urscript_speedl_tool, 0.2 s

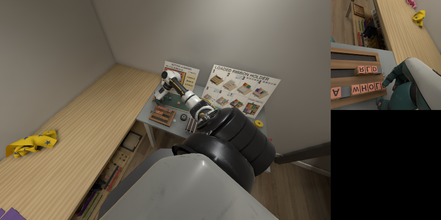R -33 663 517, -1 100 1, -88 0 -48, 13, tips 15 27 124, 15 67 126, 6 44 72, -10 41 66, -21 40 58. Base. Head -44 55. Camera 737, 0 82 57, 100 0 0

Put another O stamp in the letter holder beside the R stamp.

speedl(in_tool([-0.164, -0.080, 0.008, -0.02, 0.30, 1.81]), a=5)
rq_move(219)
set_thumb([0.000, 0.000, 0.000])
set_index([0.000, 0.000, 0.000])
set_middle([0.000, -0.001, 0.006])
set_ring([0.000, 0.000, 0.000])
set_little([0.003, -0.003, 0.006])
set_base([0.000, 0.000, 0.00])
set_head([0.00, 0.00])
